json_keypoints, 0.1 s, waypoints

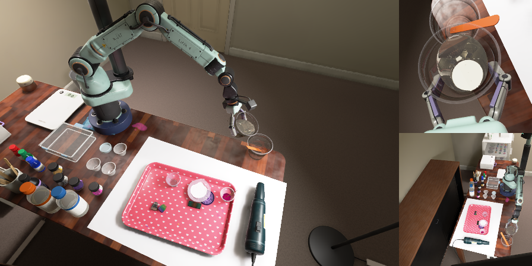R 328 429 107, 34 20 -92, 51 -86 1, 70. Camera 712 84 696, -56 27 -79, 42 91 1
{"arm": {"points": [287.1, 404.9, 217.5, 305.0, 467.2, 106.9, 351.2, 389.8, 107.5]}}

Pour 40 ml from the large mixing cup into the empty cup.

{"arm": {"points": [296.5, 407.7, 214.9, 311.0, 469.0, 103.7, 357.6, 394.4, 103.4]}}
